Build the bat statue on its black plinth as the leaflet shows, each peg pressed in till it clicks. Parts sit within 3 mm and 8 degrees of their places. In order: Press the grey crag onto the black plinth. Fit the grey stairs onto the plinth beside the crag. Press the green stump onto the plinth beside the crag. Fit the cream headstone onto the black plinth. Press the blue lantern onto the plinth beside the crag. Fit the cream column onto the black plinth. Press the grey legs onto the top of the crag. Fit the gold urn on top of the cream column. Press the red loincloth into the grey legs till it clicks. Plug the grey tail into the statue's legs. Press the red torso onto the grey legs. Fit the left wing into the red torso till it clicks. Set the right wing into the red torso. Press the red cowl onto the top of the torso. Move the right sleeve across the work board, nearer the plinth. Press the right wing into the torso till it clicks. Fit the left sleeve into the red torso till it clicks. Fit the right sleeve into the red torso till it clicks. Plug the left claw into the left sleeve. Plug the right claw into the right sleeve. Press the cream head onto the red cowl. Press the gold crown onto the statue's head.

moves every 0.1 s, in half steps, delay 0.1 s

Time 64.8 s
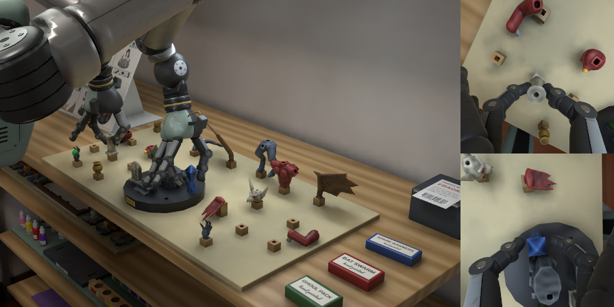C523 R481642557517594471424494435035t500473645i523602630m500526647r477599633e484531519 L427641613505598517595501468012t500515644i523405635m500485646r477407637e365536628

Li500507504r500507504
R498496498r500504496 L500496496i500506504m500546467
R496486500 L500486496i500507504r500504502
R494472505 L500474496i500507504r500505502
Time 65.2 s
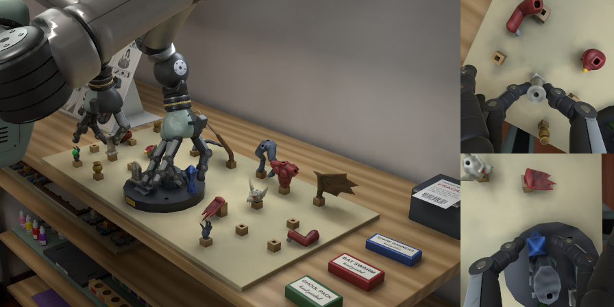C523 R481641557517594471424494436035t500473645i523602630m500526647r477601630e484531519 L427641613505598517595501468012t500515644i523412640m500485646r477415642e366536628

R493454511500498502500 L501462494i500504502r500505502
R496442515500496502500 L507454487i500503501r500505502
R516438514502486504500 L517448470i500503501r500504502
R538440514507474507500t500498500m500502500 L529448450
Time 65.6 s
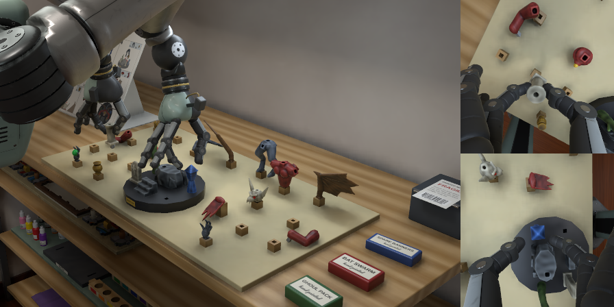C523 R480631560517595472426493433035t500473645i523602630m500526647r477603629e482526518 L428632611505598517595501468012t500515644i523419644m500485646r477420644e364532627

R553448510509468507500t500495500m500505500e508458467 L543450433i500503501e561458471
R561458509509468507500t500493500m500507500e508464469 L549456422e575442455
R563462509509468507500 L551464418500500502500e581448450
R561466509509468505500 L549474418500500502500e579470453
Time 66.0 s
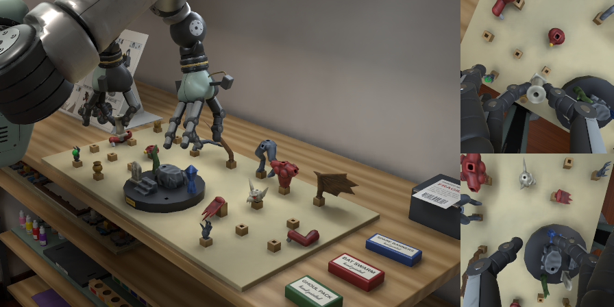C523 R492620563517597482444494417045t500468645i523602630m500531647r477603629e484517511 L438622597505598518595501468012t500515644i523422645m500485646r477422645e376522620

R561470509508468503500 L551484416500500502500e581486452
R561474509506468503500e521500473 L553490415e583494450
R559480509506470503500e528512477 L552498413e582502446
R555492508506474503500 L552508413500500502500e581496434
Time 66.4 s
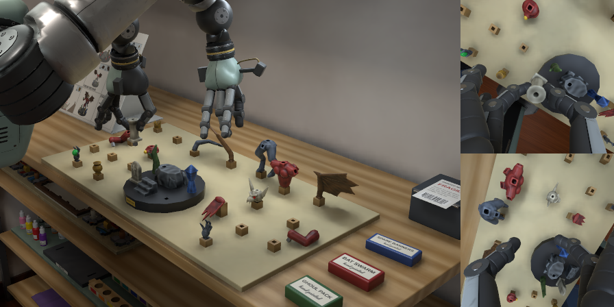C523 R506614566517598491466497406049t500466645i523602630m500533647r477603629e488513504 L449619578504598518595502468012t500515644i523422645m500485646r477422645e394517609

R541502505506480501500 L553518415e578492425
R522508501506484499500e519516490 L549524418e572506429
R506506499 L542530425500500500500e566524440
L539536435e558532447
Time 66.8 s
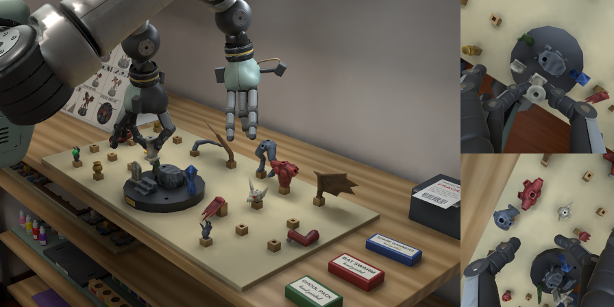C523 R514615567517599497480501402049t500466645i523602630m500533647r477603629e492516500 L461624560502598519595504468012t500515644i523422645m500485646r477422645e411517593

R498498500 L530536450
L523536459500500500500
L515530472
L508522485
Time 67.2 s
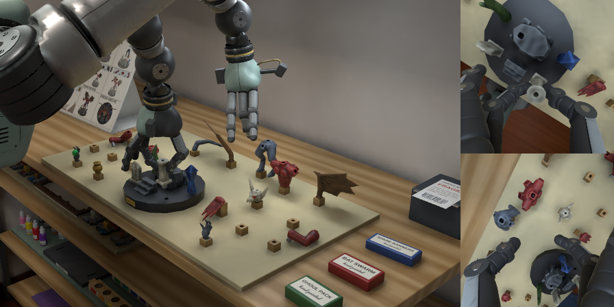C523 R514615567517598498480501402049t500466645i523602630m500533647r477603629e493516500 L467633549501598519595505468012t500515644i523422645m500485646r477422645e422523583

L501512494
hold
hold
hold
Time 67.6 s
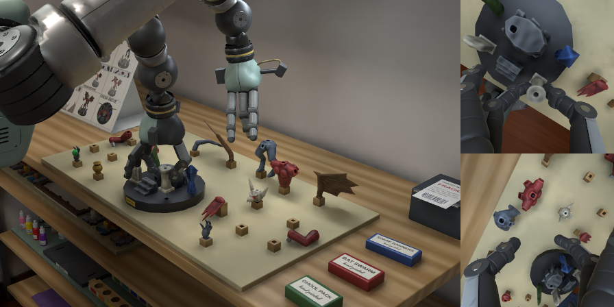C523 R514615567517598498480501402049t500466645i523602630m500533647r477603629e493516500 L468635548502598519595505468012t500515644i523422645m500485646r477422645e424526581

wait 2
R496498500
L496498500
hold
R496498500
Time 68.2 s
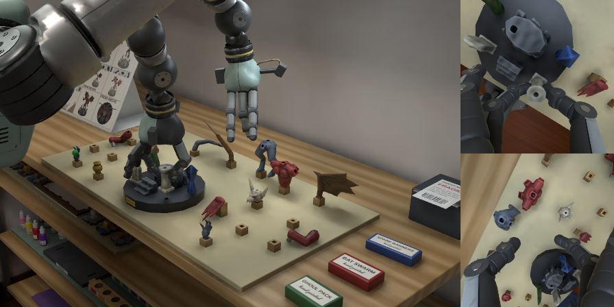C523 R514615567517598498480501402049t500466645i523602630m500533647r477603629e493516500 L468635548502598519595504468012t500515644i523422645m500485646r477422645e424526581

hold
hold
L498502500
L498506500500502502500
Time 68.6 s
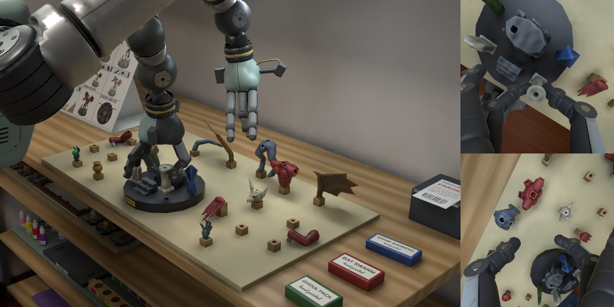C523 R513615568517598498480501402049t500466645i523602630m500533647r477603629e493516500 L468635548502598519595504468012t500515644i523422645m500485646r477422645e424526581

L498508498
L498506498
L498504500
L498504500
